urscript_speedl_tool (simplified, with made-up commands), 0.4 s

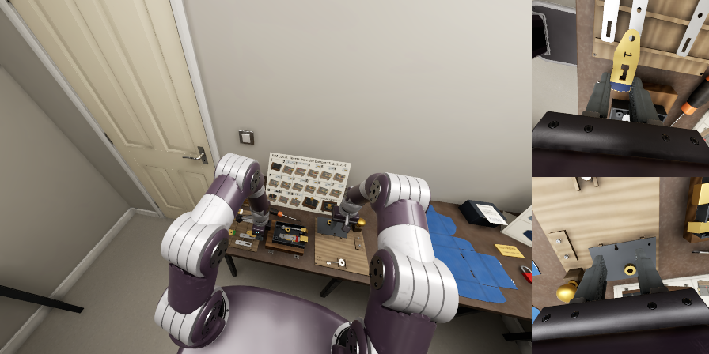R 328 728 411, 0 100 1, -98 0 20, 42. L -25 762 393, -1 100 1, 21 0 98, 29. Base. Camera 1749, 0 70 71, 100 0 0

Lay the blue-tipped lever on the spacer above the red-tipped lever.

right: speedl(in_tool([0.000, -0.001, 0.000, 0.00, 0.00, 0.00]), a=5)
right: rq_move(141)
left: speedl(in_tool([-0.247, 0.052, 0.000, 0.00, 0.00, 0.00]), a=5)
left: rq_move(200)
set_base([0.000, 0.000, 0.000])
